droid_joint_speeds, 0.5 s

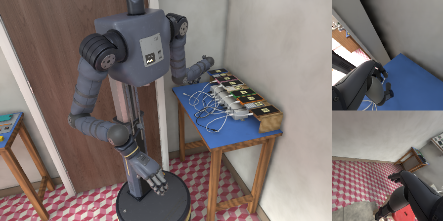R joints -28 13 17 131 29 -71 -14, 340 -300 169, 0 0 -100, 99 17 0, 96, tips 15 -12 123, 21 106 124, 4 106 125, -13 107 122, -28 104 102. L joints -9 12 86 82 -26 -108 132, -69 611 84, -14 21 -97, 78 63 3, 6, tips 17 -32 106, 18 -63 108, 7 -43 74, -10 -41 66, -21 -39 60. Torso joints 887. Base. Camera 752 -672 830, -55 64 -54, 78 62 -5

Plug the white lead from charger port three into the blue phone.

[0.00, 0.00, 0.00, 0.00, 0.00, 0.00, 0.00, 0.00, 0.000, 0.000, 0.000, 0.000, 0.000, 0.000, 0.000, 0.000, 0.000, 0.000, 0.000, 0.000, 0.000, 0.000, 0.000, 0.10, 0.19, 0.32, -0.47, 0.03, -0.15, 0.34, 0.93, 0.000, 0.000, 0.000, 0.000, 0.000, 0.000, 0.000, 0.000, 0.000, 0.000, 0.000, 0.000, 0.000, 0.000, 0.000, -0.001, 0.000, 0.000, 0.000]
